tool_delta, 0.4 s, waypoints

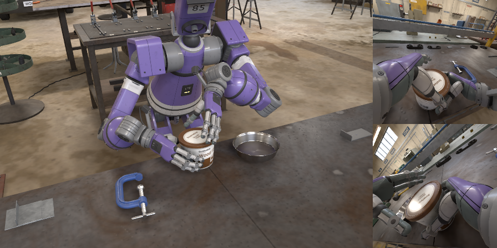R 1 566 901, 91 33 27, 26 5 -96, 96, tips 15 -23 117, 21 114 119, 4 115 120, -12 116 116. L -1 507 918, -60 74 -30, -34 10 93, 96, tips 15 12 123, 24 -130 110, 4 -137 116, -16 -134 108. Camera 613, -2 47 88, 100 5 0

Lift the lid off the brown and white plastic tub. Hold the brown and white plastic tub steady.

R500500500t500504503i500492505m500493505r500493505 L491493512500500501500t500500500i501499500m500500500r500500500
